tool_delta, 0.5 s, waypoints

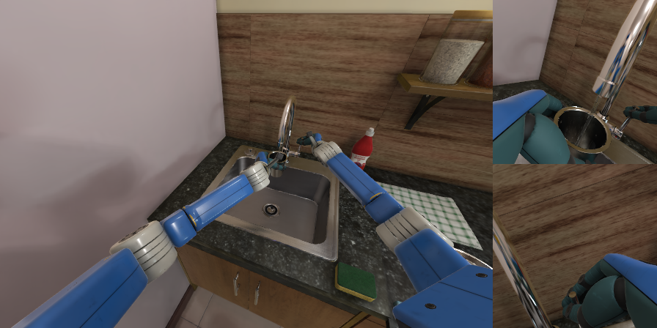R 244 460 741, -58 48 66, 72 -8 69, 0, tips 14 41 123, 21 48 124, 3 53 127. L 125 467 593, 75 50 43, 50 0 -87, 53, tips 15 -12 124, 21 -80 125, 4 -81 125. Base. Head -9 38. Camera 1420, 0 63 78, 100 0 0

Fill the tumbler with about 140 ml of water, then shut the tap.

R495501495500499501500t501523490i498484491m502484491 L501502499500500500485t501485498i500509499m500506499 B500500500 E500500
